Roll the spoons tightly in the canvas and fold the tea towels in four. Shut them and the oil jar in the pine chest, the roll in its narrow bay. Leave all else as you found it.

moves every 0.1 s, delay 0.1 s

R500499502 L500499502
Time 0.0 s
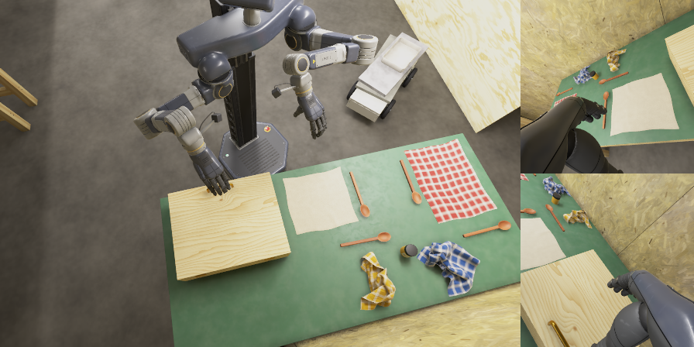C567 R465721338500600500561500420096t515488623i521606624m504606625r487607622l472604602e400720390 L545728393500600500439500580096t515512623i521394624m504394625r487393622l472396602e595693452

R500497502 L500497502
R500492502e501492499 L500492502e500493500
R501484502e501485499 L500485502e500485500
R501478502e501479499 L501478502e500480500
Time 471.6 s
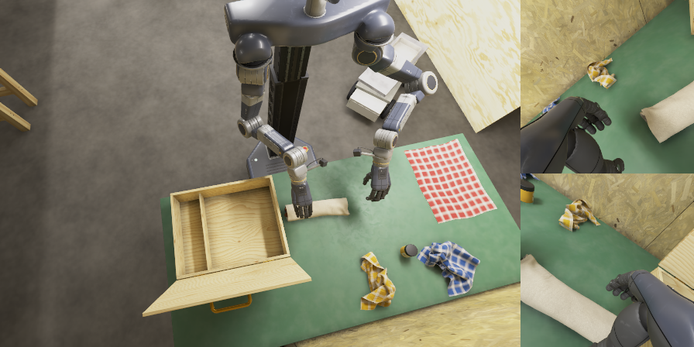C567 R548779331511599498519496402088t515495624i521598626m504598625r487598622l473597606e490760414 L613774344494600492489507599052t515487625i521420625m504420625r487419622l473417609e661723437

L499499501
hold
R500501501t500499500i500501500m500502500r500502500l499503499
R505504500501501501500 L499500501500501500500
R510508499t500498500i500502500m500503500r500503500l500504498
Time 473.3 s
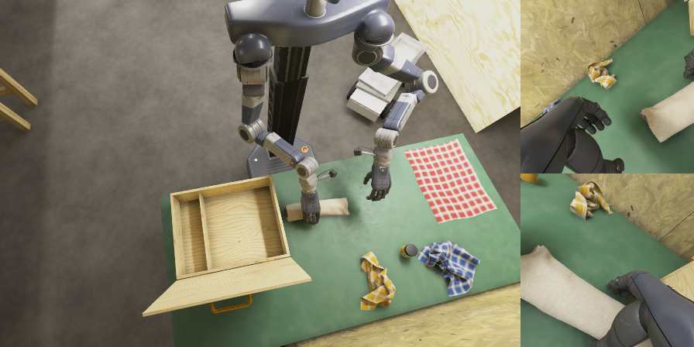C567 R559797330508600501515500401096t515491624i521602625m504602625r488603622l472602604e492759407 L613773344494600492490507599052t515487625i521420625m504420625r487419622l473417609e661723438

hold
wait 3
Rt500509500i500494500m500492500r500493500l500494503
Rt500512500i500490500m500488500r500489500l501491504
Rt500511500i500489500m500488500r500489500l501490504
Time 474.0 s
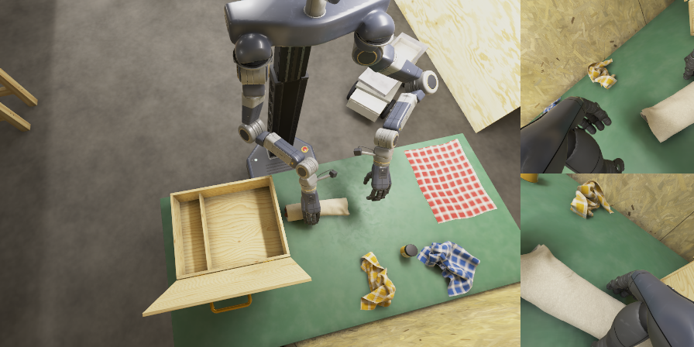C567 R559797330508600502515500401092t515493625i521600626m504601625r488602622l472600604e492759407 L613773344494600492490507599052t515487625i521420625m504420625r487419622l473417609e661723438

Rt500510500i500490500m500488500r500489500l500490503
Rt500512500i500489500m500488500r500489500l500489501
Rt500512500i500490500m500488500r500489500l500486501
Rt500511500i500490500m500488500r499489500l500488500
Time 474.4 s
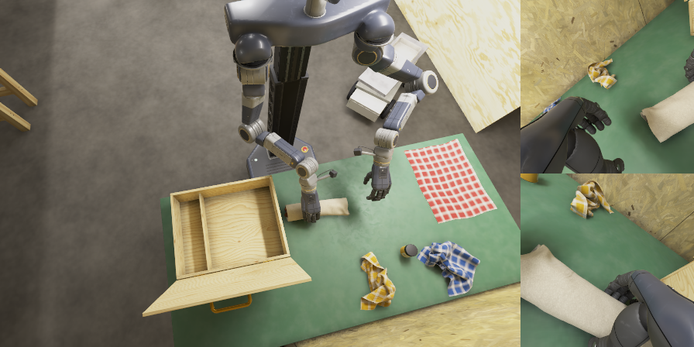C567 R559797330508600502515500401062t515508625i521586626m504584625r488587622l472586609e492759407 L613773344494600492490507599052t515487625i521420625m504420625r487419622l473417609e661723438

Rt500510500i500489500m500490500r499488500l500495500
Rt500508500i500494500m500495500r500495500l500496500
Rt500503500i500494500m500496500r500495499l500497500
Rt500504500
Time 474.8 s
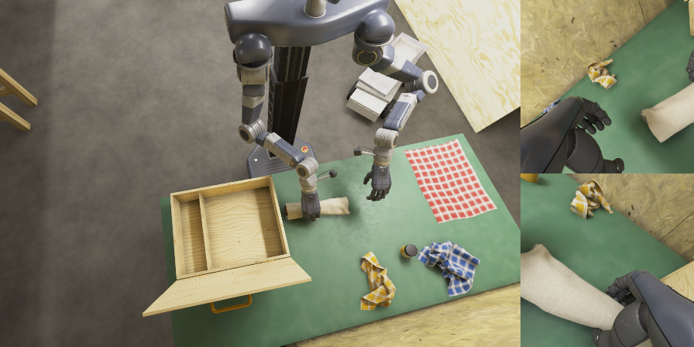C567 R559797330508600501515500401038t515520625i521574626m504573626r487574622l472575609e492759407 L613773344494600492490507599052t515487625i521420625m504420625r487419622l473417609e661723438

Rt500503499i500496499r500492500l500493500
Rt500504499i500496499m500498499r500492500l500493500
Rt500504499m500498499
hold
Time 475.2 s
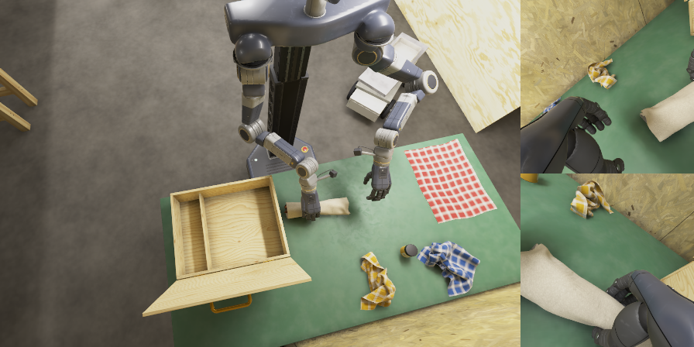C567 R559797330508600502515500401034t515521624i521570625m504570625r487568622l472569609e492759407 L613773344494600492490507599052t515487625i521420625m504420625r487419622l473417609e661723438

hold
hold
hold
R498499500
R497499500500499500500
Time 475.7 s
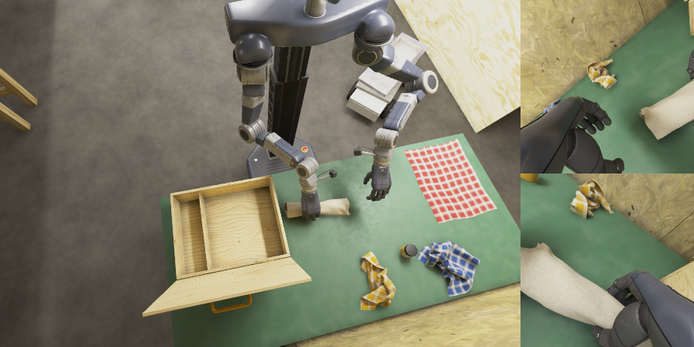C567 R559797330508600502515500401032t516521624i521569625m504569625r487566622l472567609e492759407 L613773344494600492490507599052t515487625i521420625m504420625r487419622l473417609e661723438

R496499500500498500500
R495500500500497500500
R494500500500496500500
R493499499500496500500
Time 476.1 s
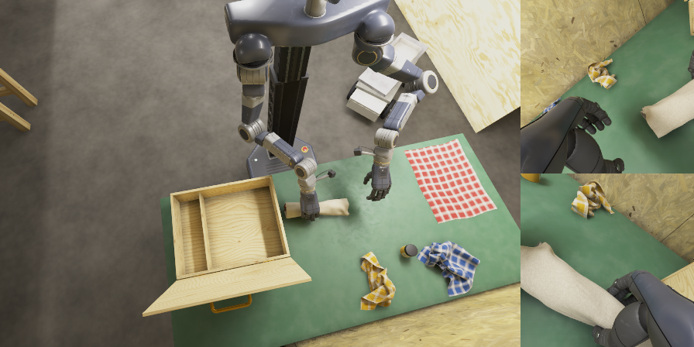C567 R558797329508600502518500402032t516522624i521569625m504569625r487565622l472567609e491759408 L613773344494600492490507599052t515487625i521420625m504420625r487419622l473417609e661723438

R493499499499496499500
R493499499499496499500
R493499499500497500500
R494499500500498500500
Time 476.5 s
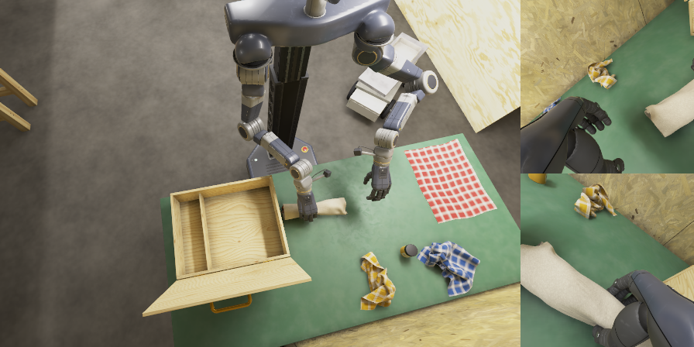C567 R555797328509600502525500403032t516522624i521569625m504569625r487565622l472567609e491759410 L613773344494600492490507599052t515487625i521420625m504420625r487419622l473417609e661723438

R494500500500498500500
R494500500
R493499500500499500500
R493499499500499500500
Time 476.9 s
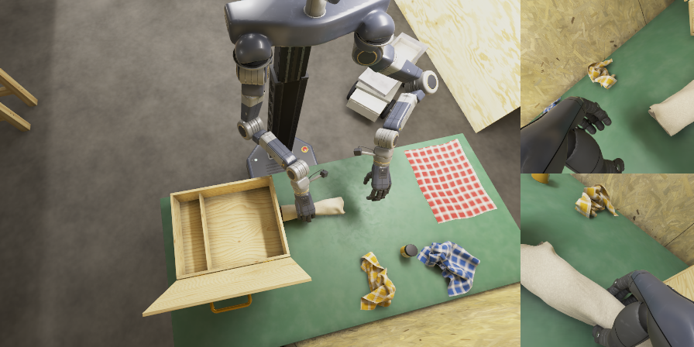C567 R553797328509600502527500404032t516522624i521569625m504569625r487565622l472567609e490760411 L613773344494600492490507599052t515487625i521420625m504420625r487419622l473417609e661723438

R493499499500499500500
R494500499500499500500
R495500500
R495499500
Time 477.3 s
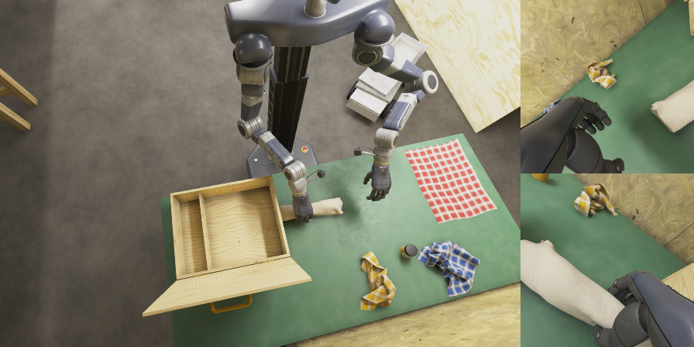C567 R550797327508600502529500404032t516522624i521569625m504569625r487565622l472567609e490760413 L613773344494600492490507599052t515487625i521420625m504420625r487419622l473417609e661723438

R497499500
R498499500500499500500
hold
hold
